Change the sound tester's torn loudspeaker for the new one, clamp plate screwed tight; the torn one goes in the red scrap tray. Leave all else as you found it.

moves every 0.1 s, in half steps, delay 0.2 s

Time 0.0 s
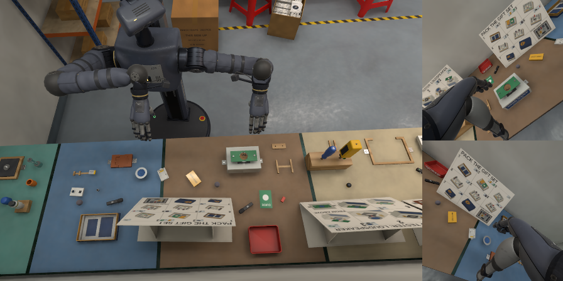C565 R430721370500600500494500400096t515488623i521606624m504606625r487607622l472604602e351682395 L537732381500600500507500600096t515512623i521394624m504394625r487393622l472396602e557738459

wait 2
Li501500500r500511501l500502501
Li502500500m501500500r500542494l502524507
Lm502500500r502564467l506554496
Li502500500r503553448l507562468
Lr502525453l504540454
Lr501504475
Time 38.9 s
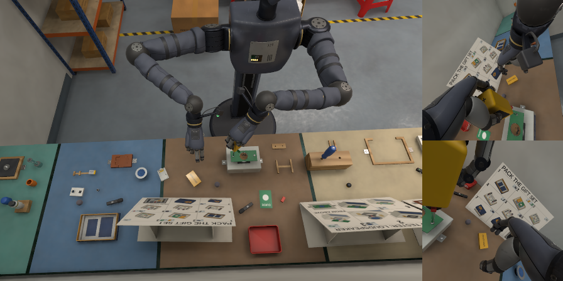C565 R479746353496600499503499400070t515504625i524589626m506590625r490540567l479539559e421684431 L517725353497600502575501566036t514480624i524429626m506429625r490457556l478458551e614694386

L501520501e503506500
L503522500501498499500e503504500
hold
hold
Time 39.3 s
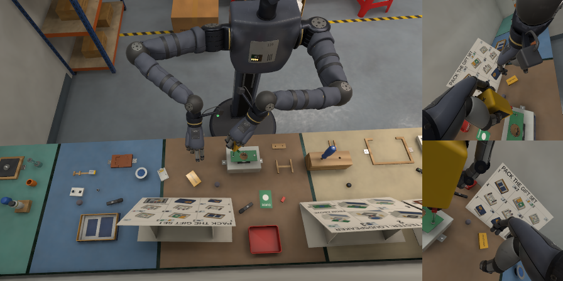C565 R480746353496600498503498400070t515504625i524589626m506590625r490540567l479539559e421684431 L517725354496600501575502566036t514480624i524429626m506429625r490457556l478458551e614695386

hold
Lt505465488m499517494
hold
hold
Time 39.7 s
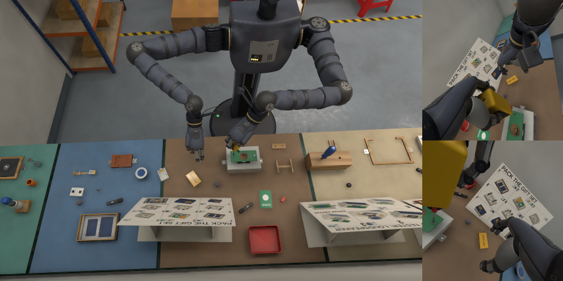C565 R479746353496600498503498400070t515504625i524589626m506590625r490540567l479539559e421684431 L517725354496600502575502567036t514480624i524429625m506429625r490457556l478458551e614694386

L501520499
hold
hold
L503520497
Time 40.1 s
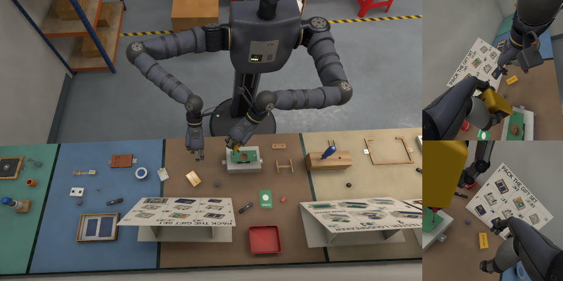C565 R480746353496600498503498400070t515504625i524589626m506590625r490540567l479539559e421684431 L517725354496600502575502567036t515480624i524429625m506429625r490457556l478458551e614694386

hold
hold
hold
hold
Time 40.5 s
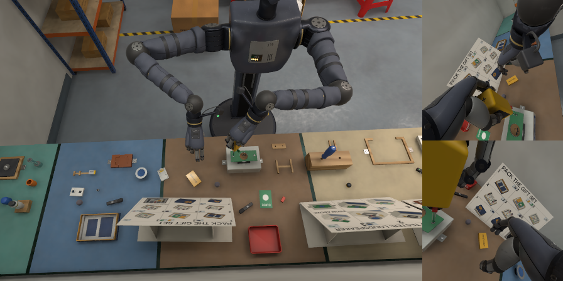C565 R480746353496600498503498400070t515504625i524589626m506590625r490540567l479539559e421684431 L517725354496600502575502567036t515480624i524429625m506429625r490457556l478458551e614694386

hold
hold
hold
hold
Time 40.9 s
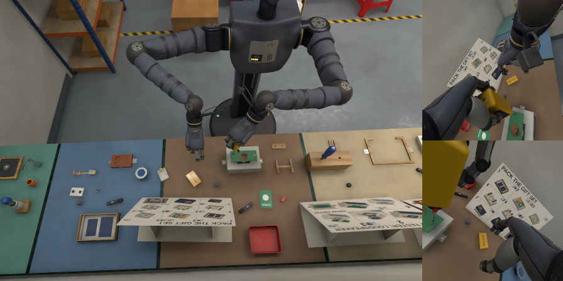C565 R480746353496600498503498400070t515504625i524589626m506590625r490540567l479539559e421684431 L517725354496600502575502567036t515480624i524429625m506429625r490457556l478458551e614694386

hold
hold
hold
hold
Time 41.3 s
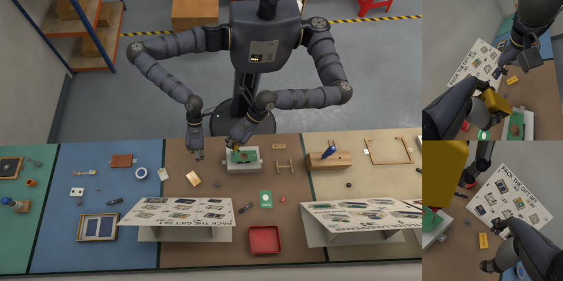C565 R480746353496600498503498400070t515504625i524589626m506590625r490540567l479539559e421684431 L517724354496600502575502567036t515480624i524429625m506429625r490457556l478458551e614694386

hold
hold
hold
hold
